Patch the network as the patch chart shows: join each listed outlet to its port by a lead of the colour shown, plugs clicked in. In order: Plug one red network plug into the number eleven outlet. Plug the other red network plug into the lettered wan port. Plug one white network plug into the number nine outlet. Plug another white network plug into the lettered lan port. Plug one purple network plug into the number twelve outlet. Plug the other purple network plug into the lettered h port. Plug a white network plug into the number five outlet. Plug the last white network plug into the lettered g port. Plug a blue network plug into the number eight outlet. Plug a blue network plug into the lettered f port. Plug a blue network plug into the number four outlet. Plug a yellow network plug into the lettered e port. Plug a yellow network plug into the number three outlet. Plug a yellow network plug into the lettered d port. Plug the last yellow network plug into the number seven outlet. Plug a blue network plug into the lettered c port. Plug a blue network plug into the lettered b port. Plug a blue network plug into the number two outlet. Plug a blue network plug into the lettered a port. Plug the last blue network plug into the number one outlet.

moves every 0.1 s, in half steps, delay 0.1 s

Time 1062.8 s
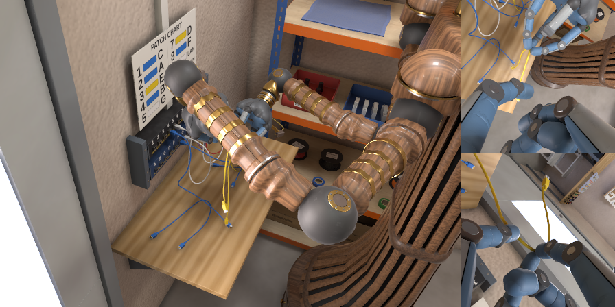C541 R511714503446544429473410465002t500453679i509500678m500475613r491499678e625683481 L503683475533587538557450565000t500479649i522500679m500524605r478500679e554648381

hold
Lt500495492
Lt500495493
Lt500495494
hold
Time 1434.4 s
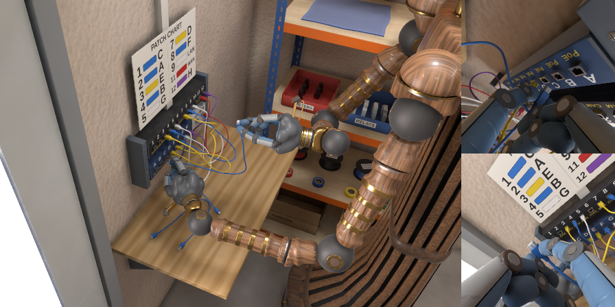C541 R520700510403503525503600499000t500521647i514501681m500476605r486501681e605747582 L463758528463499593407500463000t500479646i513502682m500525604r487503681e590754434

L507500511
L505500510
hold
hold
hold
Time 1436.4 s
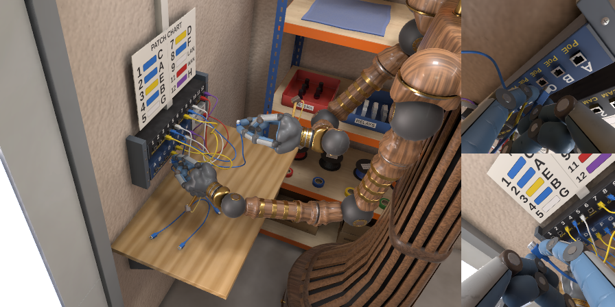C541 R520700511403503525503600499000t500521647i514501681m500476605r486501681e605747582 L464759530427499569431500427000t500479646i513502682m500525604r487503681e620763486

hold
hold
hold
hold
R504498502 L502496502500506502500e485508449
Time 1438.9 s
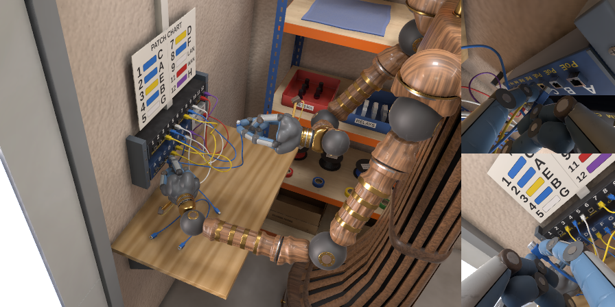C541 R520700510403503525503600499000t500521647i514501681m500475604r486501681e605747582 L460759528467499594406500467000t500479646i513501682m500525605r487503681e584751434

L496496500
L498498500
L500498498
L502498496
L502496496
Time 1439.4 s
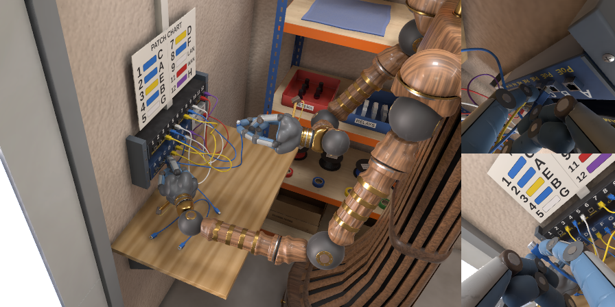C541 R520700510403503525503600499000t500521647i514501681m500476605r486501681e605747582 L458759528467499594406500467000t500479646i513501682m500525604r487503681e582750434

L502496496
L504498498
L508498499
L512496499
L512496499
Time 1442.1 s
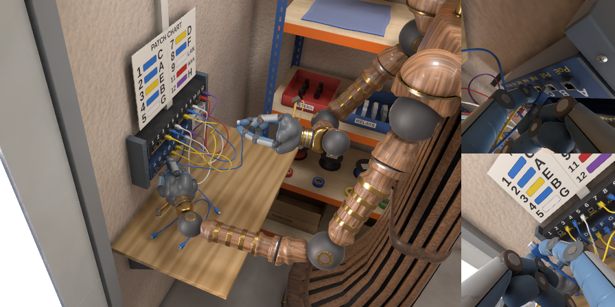C541 R520700510403503525503600499000t500521646i514501681m500476605r486501681e605747582 L458759527467499594406500467000t500479646i513500682m500525605r487502681e582750433

hold
hold
L502496502
L506496501
L508498501500502500500
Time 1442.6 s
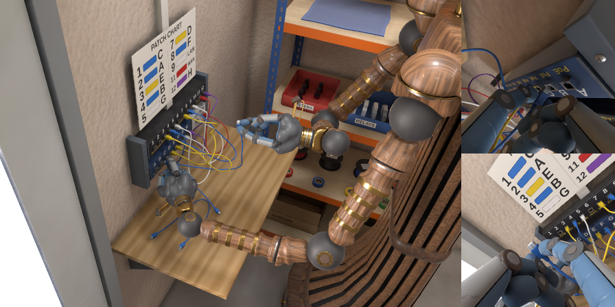C541 R520700510403503525503600499000t500521647i514501681m500476604r486501681e605747582 L458759527467499594406500467000t500479646i513499682m500525604r487502681e582750433

L510498503500506502500
L508498505500510502500
L507498505500510500500
L504498504500506500500
L504496502
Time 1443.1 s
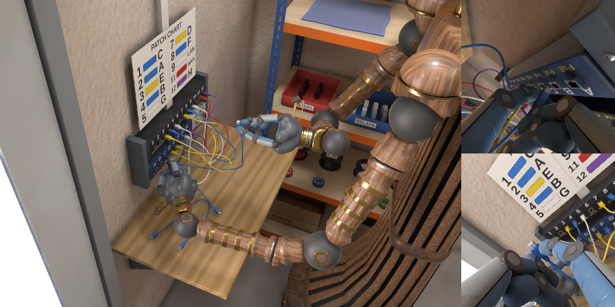C541 R520700510403503525503600499000t500521646i514501681m500476605r486501681e605747582 L460759527473498596404499473000t500479646i513501682m500525605r487503681e579749433

hold
hold
L502498504500504500500
L501498506500508500500
L497498506
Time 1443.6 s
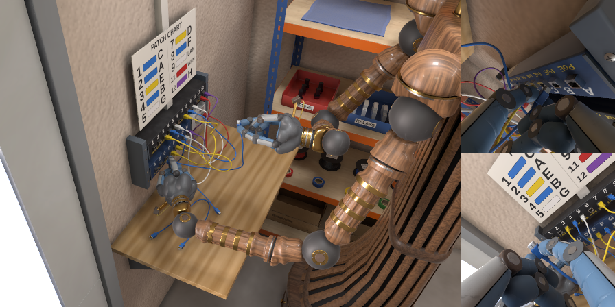C541 R520700510403503525503600499000t500521647i514501681m500476604r486501681e605747582 L460759528475498597403499475000t500479646i513501682m500525604r487503681e578748432

L494496505498502500500
L496496502
L498496500
L500498498
L500498496
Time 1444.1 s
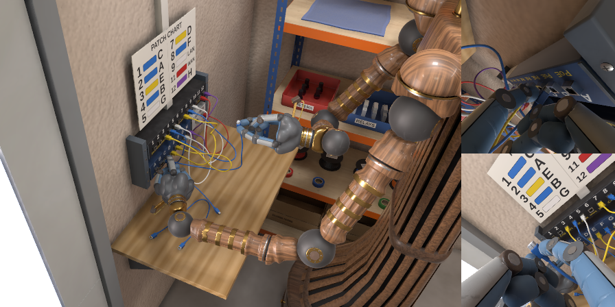C541 R520700510403503525503600499000t500521646i514501681m500476605r486501681e605747582 L458759528477499597403499477000t500479646i513501682m500525605r487503681e574746432

hold
L502498496
L502498496
L500496496
L500496496
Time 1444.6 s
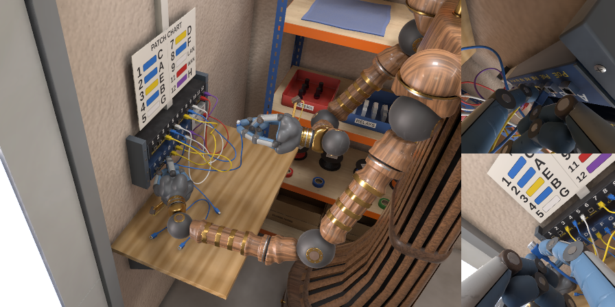C541 R520700510403503525503600499000t500521647i514501681m500476604r486501681e605747582 L458759527477499597403499477000t500479646i513501682m500525604r487503681e574746432

L502498496
hold
hold
hold
hold
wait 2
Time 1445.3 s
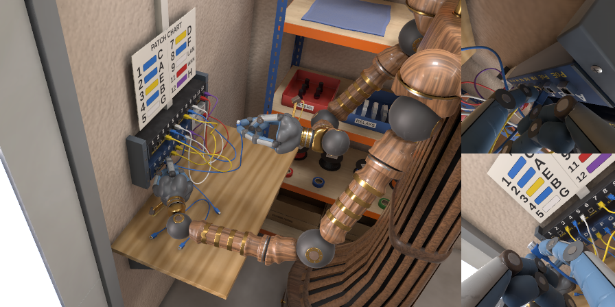C541 R520700510403503525503600499000t500521646i514501681m500476605r486501681e605747582 L457759527478499597403499478000t500479646i513500682m500525605r487503681e574745432

L506498503
L510496503
L514496501500498500500
L516498501500494500500
L517498507500492500500
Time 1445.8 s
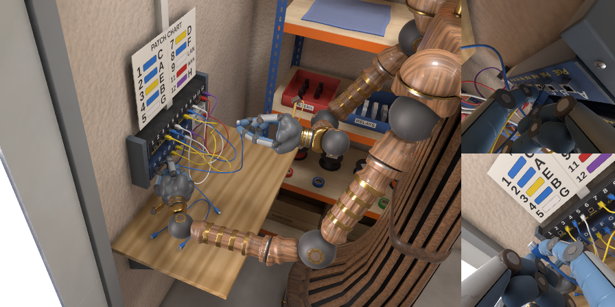C541 R520700510403503525503600499000t500521647i514501681m500475604r486501681e605747582 L459759527477499597403499477000t500479646i513501682m500525605r487503681e576746432

L517500513500490500500
L516498519500486500500
L514496519500486500500
L511498515500490502500
L507498507
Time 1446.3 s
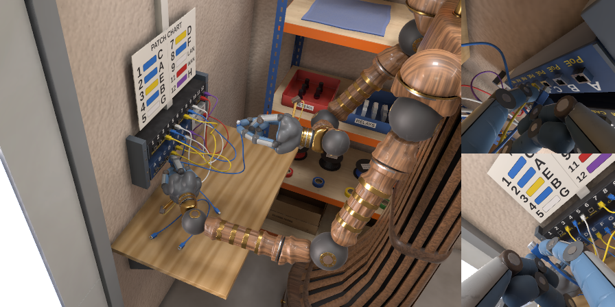C541 R520700510403503525503600499000t500521646i514501681m500476605r486501681e605747582 L461759529467499595405500467000t500479646i513501682m500525605r487503681e586752435

L504498502502498500500
hold
L502498502500500500500
hold
hold
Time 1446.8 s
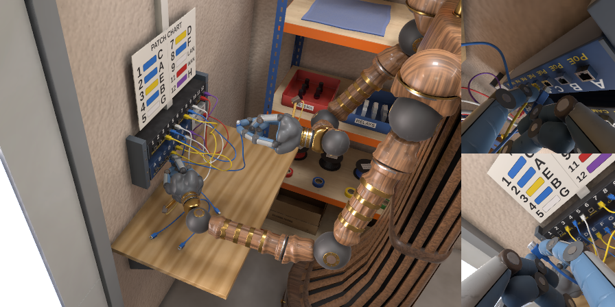C541 R520700510403503525503600499000t500521647i514501681m500475604r486501681e605747582 L462759530464498593407499464000t500479646i513501682m500525605r487503681e588754436

L504498504498502502500
L504498504495504507500
L504498504493506511500
L502498504493506511500
L500498504495506508500
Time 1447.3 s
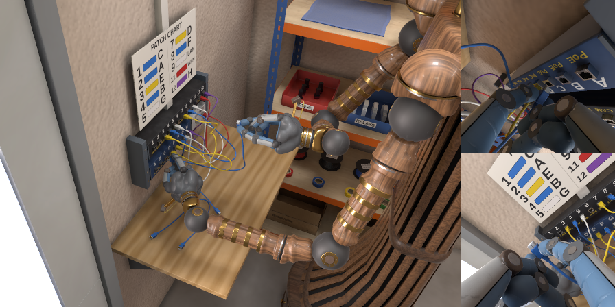C541 R520700510403503525503600499000t500521646i514501681m500476605r486501681e605747582 L462759531466500594406495466000t500479646i513501682m500525605r487503681e586753435

L500498504
hold
hold
L504498502
hold
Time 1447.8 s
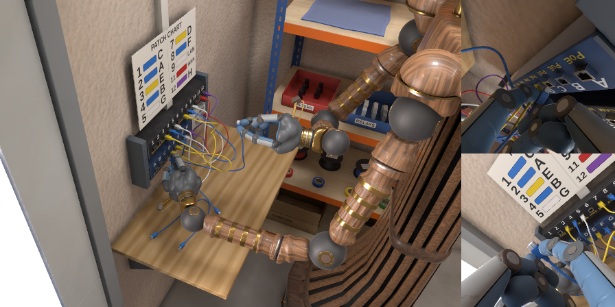C541 R520700510403503525503600499000t500521647i514501681m500475604r486501681e605747582 L462759532469501595405490469000t500479646i513501682m500524605r487503681e584751434

hold
L500496500497502492500
L498494500497502484500
L498494500497502484500
L500496502497500488500
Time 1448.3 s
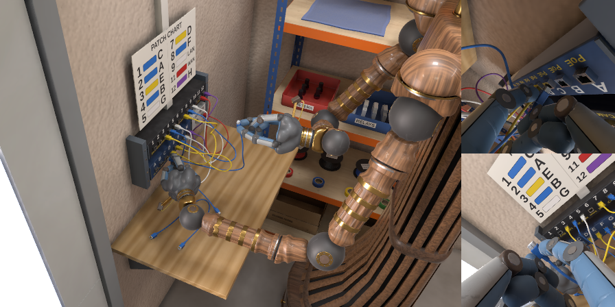C541 R520700510403503525503600499000t500521646i514501681m500476605r486501681e605747582 L461759532470505595405497470000t500479646i513501682m500525604r487503681e582750433

L500496502497500492500
L502496502
L502496502
L502496504
L502494504500500504500
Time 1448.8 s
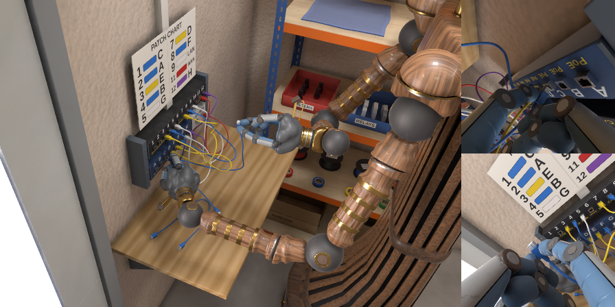C541 R520700510403503525503600499000t500521647i514501681m500475604r486501681e605747582 L461759532471507595404501471000t500479646i513501682m500524605r487503681e580748431

hold
L504498504503500506500
L505500506503500508500
L505500506501500506500
hold
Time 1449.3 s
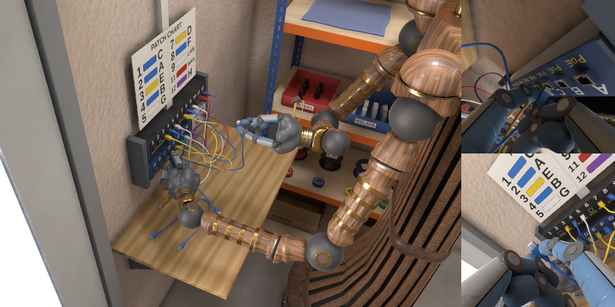C541 R520700510403503525503600499000t500521646i514501681m500476605r486501681e605747582 L461759532471505595404497471000t500479646i513501682m500525605r487504681e581749432

hold
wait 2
L502498502500502500500
L502496500500504502500
L502498500501504506500
L502500502503504510500
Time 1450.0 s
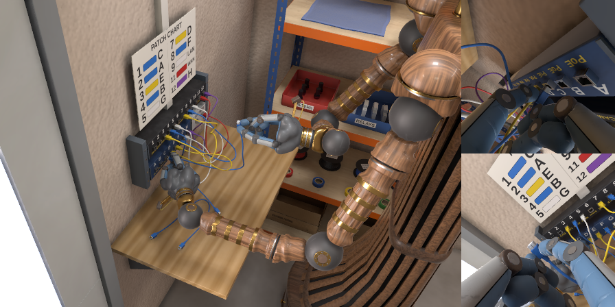C541 R520700510403503525503600499000t500521647i514501681m500476605r486501681e605747582 L461759532472505596404496472000t500479646i513501682m500524605r487504681e580749432

L500500500503506514500
L500502500503508516500
L500502500503510512500
L498502500503512508500
L498498500500510504500
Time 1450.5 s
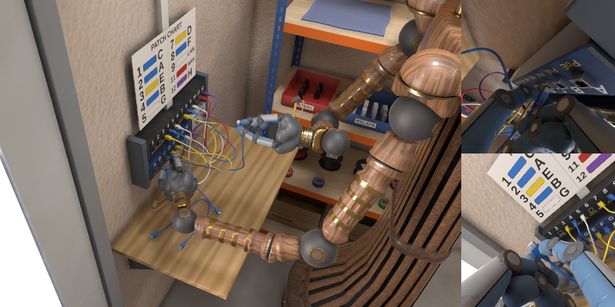C541 R520700510403503525503600499000t500521647i514501681m500476605r486501681e605747582 L461759532478499598403485478000t500479646i513501682m500525604r487504681e576748434

L500496502498506498500
L500496502498504496500
L498498502497504494500
L496498502497502494500
hold
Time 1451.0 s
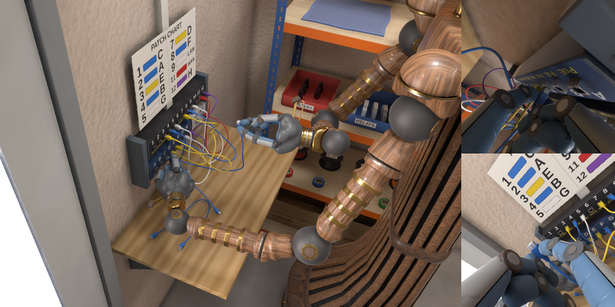C541 R520700510403503525503600499000t500521647i514501681m500476605r486501681e605747582 L460759532485500599402486485000t500479646i513500681m500524605r487503681e570744433

L498498502500498496500
hold
hold
L502498502
L502498500498500498500
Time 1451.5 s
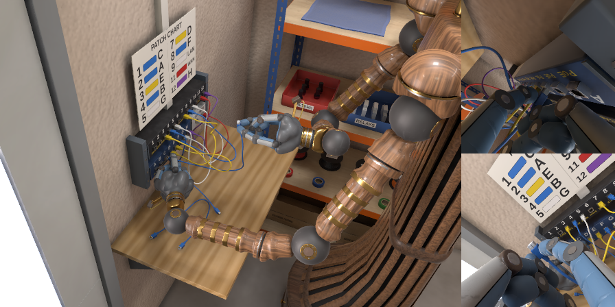C541 R520700510403503525503600499000t500521647i514501681m500476604r486501681e605747582 L460759532485500599402489485000t500479646i513499681m500525604r487501681e570744433

L502496500497500494500
L504496500497500492500
hold
L502496502
L502498502500500504500
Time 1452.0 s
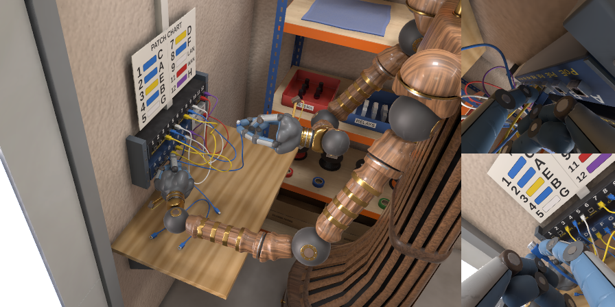C541 R520700510403503525503600499000t500521647i514501681m500476605r486501681e605747582 L460759531485502599401492485000t500479646i513500681m500524605r487502681e570743432

L502500502503500508500
L502500502503500510500
L502500502503500510500
L500498502502498504500
L500496502500498496500
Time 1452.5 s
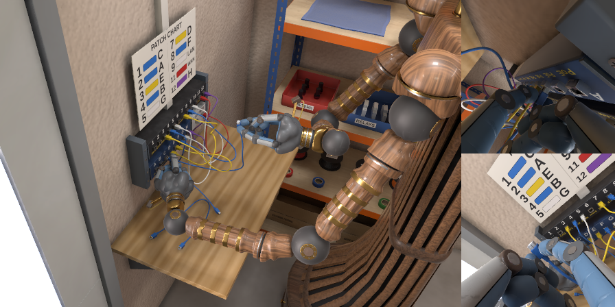C541 R520700510403503525503600499000t500521647i514501681m500476604r486501681e605747582 L460759532485499599402486485000t500479646i513499681m500525604r487502681e570744433

L502496500497500492500
L502496500495500492500
L500496502497500494500
hold
L500498502500500504500
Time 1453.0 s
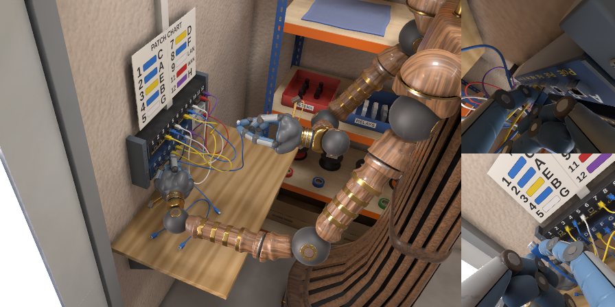C541 R520700510403503525503600499000t500521646i514501681m500476605r486501681e605747582 L460759531485502599402491485000t500479646i513499681m500525605r487502681e570744432

L500500502503500508500
L500500504503498506500
L498500504500498500500
L498498502498498496500
L500496502498498496500
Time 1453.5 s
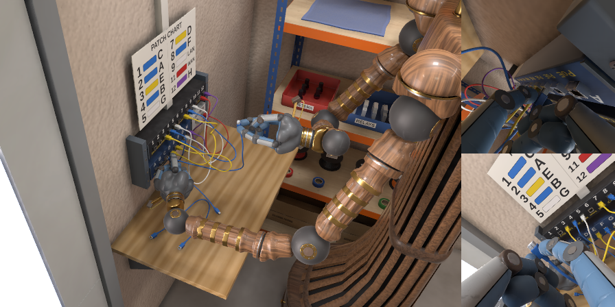C541 R520700510403503525503600499000t500521647i514501681m500476605r486501681e605747582 L460759532485500599402488485000t500479646i512498681m500525604r487501681e570744433

hold
hold
hold
L500500502500500502500
L500502500503500506500
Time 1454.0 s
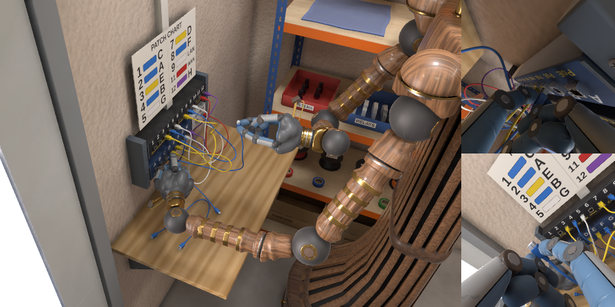C541 R520700510403503525503600499000t500521646i514501681m500476605r486501681e605747582 L460759532484501599402489484000t500479646i512498681m500525605r487501681e570744433

L500502500503500508500
L498502500503498508500
L498500500
L498498500500500498500
L498496500497500494500
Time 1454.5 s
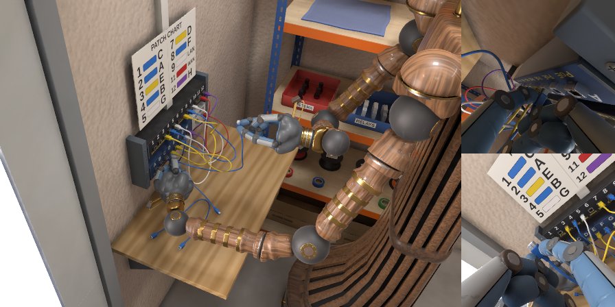C541 R520700510403503525503600499000t500521647i514501681m500476604r486501681e605747582 L459760531484498599402485484000t500479646i512498681m500525604r486500681e570744434

L498496500497498494500
L500498502500498498500
L500500502502500504500
L498500502503500506500
L498500502501498506500
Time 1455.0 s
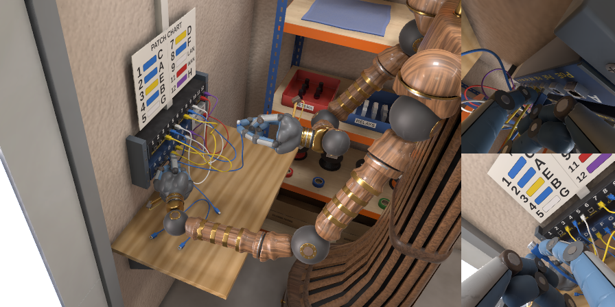C541 R520700510403503525503600499000t500521646i514501681m500476605r486501681e605747582 L459760531484498599402486484000t500479646i512497681m500525605r486500682e570744434

L498498502500498500500
L498498502498500496500
hold
hold
L500498502500496498500
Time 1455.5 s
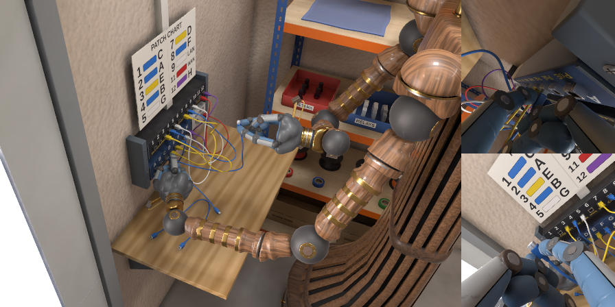C541 R520700510403503525503600499000t500521647i514501681m500476605r486501681e605747582 L459760531485499599402486485000t500479646i512497681m500525604r486500682e569744434

L500498502500494500500
L498498502500490500500
L498498500500488500500
L498498500500490500500
L498498502500492500500
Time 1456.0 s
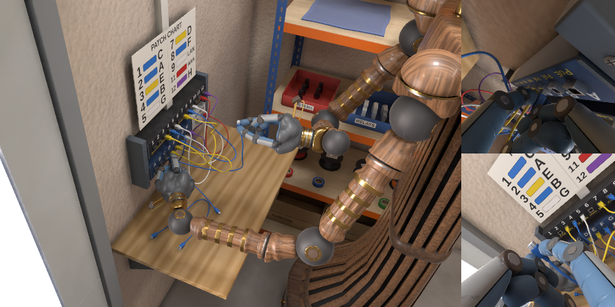C541 R520700510403503525503600499000t500521646i514501681m500476605r486501681e605747582 L459759531478499598403486478000t500479646i512496681m500525605r486499682e573746434

hold
hold
L498500500500498502500
L498500500501498506500
L498500502503498506500
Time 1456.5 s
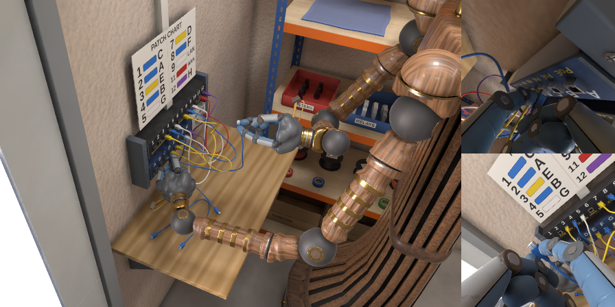C541 R520700510403503525503600499000t500521647i514501681m500476604r486501681e605747582 L459759531476498597404485476000t500479646i512496681m500525604r486499682e576748435

L498500502503500506500
L498500500500500502500
L496498500497498494500
L498496500495498490500
L498496500495498490500
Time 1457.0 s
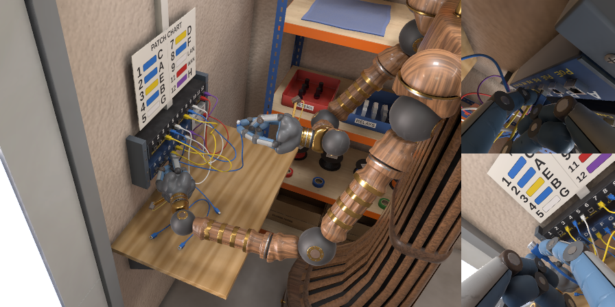C541 R520700510403503525503600499000t500521647i514501681m500476605r486501681e605747582 L459760532476498597404484476000t500479646i511496681m500524605r486499682e575748435

L498496502497498492500
hold
L496500500500498504500
L496500500503498510500
L498502500505500512500t500495495i498505497r505501496
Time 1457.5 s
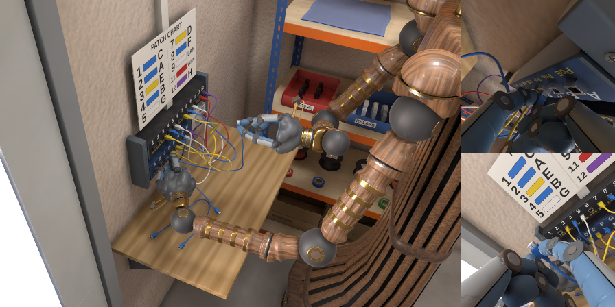C541 R520700510403503525503600499000t500521647i514501681m500476604r486501681e605747582 L459759531476500597404486476000t500479646i511496681m500525604r486499682e575747434

L498502500505500512500t500495496i500509498r507502495
Li502512499r510502494
L500500502500498500500t500494492i497512497r515503492
L502496502497498494500i493508496r515504492
L502496502495500490500t500495492i489501494r515505492
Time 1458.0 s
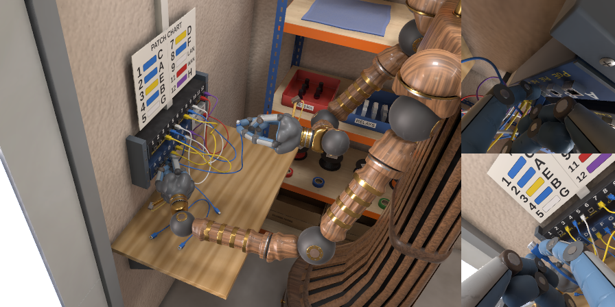C541 R520700510403503525503600499000t500521646i514501681m500476605r486501681e605747582 L458760531476496597405482475000t500479647i514507680m500524605r487499680e575748436

L500498502495500490500
L498496500497498492500
L500498500500498498500
L500500502501500506500
L500500502503500510500
